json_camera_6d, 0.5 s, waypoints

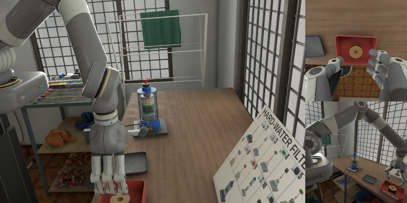R -102 210 743, 8 92 38, -6 38 -92, 72, tips 0 -49 176, 30 45 178, 0 47 178, -30 45 178. Base. Camera 1437, -8 -92 -38
{"arm": {"position": [-0.102, 0.210, 0.743], "rotation": [0.994, -0.052, -0.092, -0.065, 0.384, -0.921], "gripper": 0.072, "thumb": [0.000, -0.049, 0.176], "index": [0.030, 0.045, 0.178], "middle": [0.000, 0.047, 0.178], "ring": [-0.030, 0.045, 0.178]}, "base": [0.000, 0.000, 0.000]}

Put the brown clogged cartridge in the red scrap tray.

{"arm": {"position": [-0.105, 0.169, 0.726], "rotation": [0.995, -0.047, -0.088, -0.063, 0.387, -0.920], "gripper": 0.071, "thumb": [0.000, -0.048, 0.176], "index": [0.030, 0.046, 0.178], "middle": [0.000, 0.046, 0.178], "ring": [-0.030, 0.045, 0.178]}, "base": [0.000, 0.000, 0.000]}
